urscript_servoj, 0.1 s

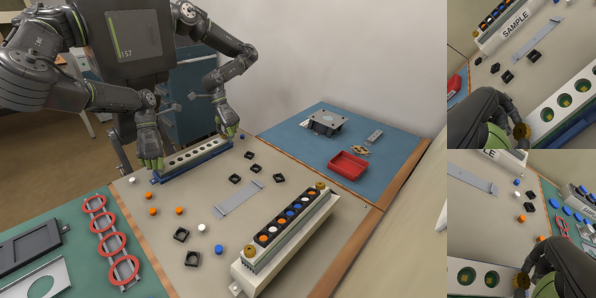R joints 84 21 -128 127 -145 92 -36, 348 -110 41, -1 0 -100, 92 -39 -1, 10, tips 16 28 106, 18 63 107, 6 44 71, -10 41 64, -21 39 57. L joints 34 56 -74 133 11 -75 74, 350 171 40, 0 1 -100, -100 10 0, 10, tips 18 -28 106, 18 -63 107, 6 -44 71, -10 -41 63, -21 -39 57. Torso joints 468. Base. Camera 870 -289 520, -60 52 -61, 65 76 1
servoj([1.4697, 0.3751, -2.2392, 2.2156, -2.5286, 1.6004, -0.6311]) # right
rq_move(227) # right
set_thumb([0.016, 0.028, 0.106]) # right
set_index([0.018, 0.063, 0.107]) # right
set_middle([0.006, 0.044, 0.071]) # right
set_ring([-0.010, 0.041, 0.064]) # right
set_little([-0.021, 0.039, 0.057]) # right
servoj([0.5912, 0.9760, -1.2965, 2.3251, 0.1909, -1.3107, 1.2946]) # left
rq_move(228) # left
set_thumb([0.018, -0.028, 0.106]) # left
set_index([0.018, -0.063, 0.107]) # left
set_middle([0.006, -0.044, 0.071]) # left
set_ring([-0.010, -0.041, 0.063]) # left
set_little([-0.021, -0.039, 0.057]) # left
set_torso([0.468])
set_base([0.000, 0.000, 0.0000])

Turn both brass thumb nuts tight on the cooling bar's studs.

servoj([1.3792, 0.3011, -2.0864, 2.0834, -2.2653, 1.8005, -0.3492]) # right
rq_move(255) # right
set_thumb([0.017, 0.033, 0.104]) # right
set_index([0.019, 0.058, 0.105]) # right
set_middle([0.006, 0.044, 0.068]) # right
set_ring([-0.010, 0.041, 0.061]) # right
set_little([-0.020, 0.040, 0.055]) # right
servoj([0.7025, 1.1167, -1.3702, 2.2728, 0.4109, -0.8853, 0.8654]) # left
rq_move(255) # left
set_thumb([0.019, -0.038, 0.103]) # left
set_index([0.020, -0.052, 0.103]) # left
set_middle([0.006, -0.044, 0.068]) # left
set_ring([-0.010, -0.041, 0.061]) # left
set_little([-0.020, -0.040, 0.055]) # left
set_torso([0.467])
set_base([0.000, 0.000, -0.0007])
